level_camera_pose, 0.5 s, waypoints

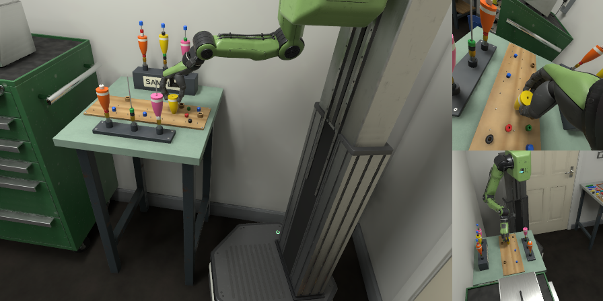R -155 484 966, -3 100 -6, -92 0 40, 31, tips 15 24 124, 24 70 125, 6 71 125, -10 41 64. Base. Camera 548, 4 59 81, 100 -7 0
R461621491497600494408500540031t500500500i500500500m500500500r500500500 B500500500

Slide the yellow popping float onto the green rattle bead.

R452603482497600495407499537016t500504499i499498500m500498499r500501497
